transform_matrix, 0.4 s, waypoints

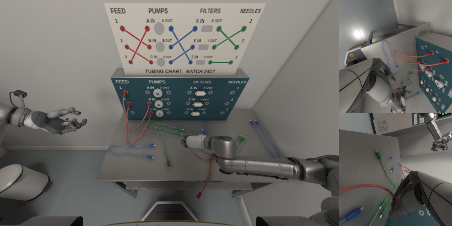R 484 -112 101, 71 5 -70, -7 100 0, 2, tips 18 39 122, 19 65 123, 7 49 67, -11 47 60. L 446 359 339, 30 -95 0, 0 0 100, 17, tips 16 -28 122, 17 -74 123, 7 -47 80, -11 -44 71. Base. Head 0 46. Camera 134 1 686, 69 0 -72, 0 -100 0
right matrix: -0.700 -0.075 0.710 0.484 -0.051 0.997 0.054 -0.112 -0.713 0.001 -0.702 0.101; gripper: 0.002; thumb: 0.018 0.039 0.122; index: 0.019 0.065 0.123; middle: 0.007 0.049 0.067; ring: -0.011 0.047 0.060
left matrix: 0.953 0.001 0.304 0.446 0.304 -0.001 -0.953 0.359 -0.001 1.000 -0.001 0.339; gripper: 0.017; thumb: 0.016 -0.028 0.122; index: 0.017 -0.074 0.123; middle: 0.007 -0.047 0.080; ring: -0.011 -0.044 0.071
base: 0.000 0.000 0.000
head: 0.001 0.802

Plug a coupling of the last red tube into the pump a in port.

right matrix: -0.698 -0.163 0.698 0.494 -0.112 0.987 0.118 -0.065 -0.708 0.004 -0.707 0.051; gripper: 0.000; thumb: 0.021 0.063 0.110; index: 0.024 0.043 0.110; middle: 0.007 0.048 0.067; ring: -0.011 0.046 0.060
left matrix: 0.953 0.000 0.304 0.446 0.304 0.000 -0.953 0.359 0.000 1.000 0.000 0.339; thumb: 0.016 -0.027 0.122; middle: 0.007 -0.048 0.080
